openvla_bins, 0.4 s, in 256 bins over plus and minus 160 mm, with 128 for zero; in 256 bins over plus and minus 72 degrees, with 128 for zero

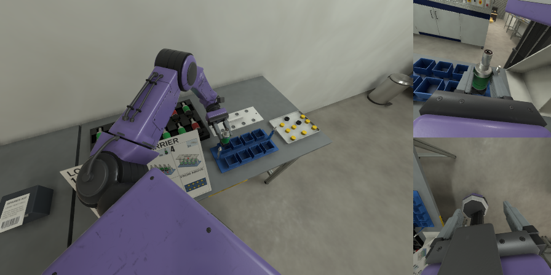R 582 193 274, 0 56 83, 55 70 -47, 94. L 84 -9 655, 37 90 -24, -92 32 -21, 37. Base. Head 38 56. Camera 668, 0 -56 -83

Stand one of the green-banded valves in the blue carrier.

128 128 128 128 128 128 255 128 137 139 127 128 128 0 128 128 128 128 128
